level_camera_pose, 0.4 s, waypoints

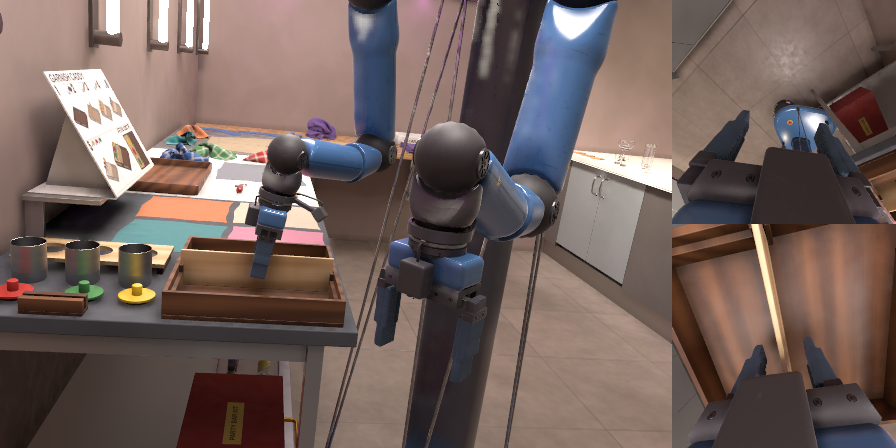R -111 382 1059, -17 98 -2, -11 0 99, 55. L 129 302 607, 0 100 0, -74 0 67, 94. Base. Camera 1286, 3 26 97, 99 -10 0
R472596515483598498489500599055 L532576402500600500426500567094 B500500500

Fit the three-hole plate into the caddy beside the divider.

R472593515
